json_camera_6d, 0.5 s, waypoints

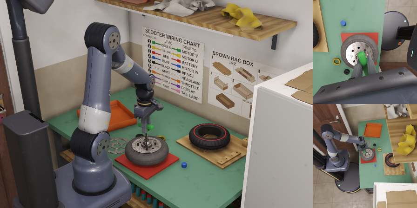R -44 106 1702, 1 89 46, -48 41 -78, 15. Base. Camera 1060, -1 -89 -45
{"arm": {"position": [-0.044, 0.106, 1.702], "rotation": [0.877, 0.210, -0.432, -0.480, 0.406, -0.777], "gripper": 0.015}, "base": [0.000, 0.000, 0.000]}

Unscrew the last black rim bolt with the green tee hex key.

{"arm": {"position": [-0.043, 0.109, 1.704], "rotation": [0.113, 0.454, -0.884, -0.994, 0.062, -0.095], "gripper": 0.000}, "base": [0.000, 0.000, 0.000]}
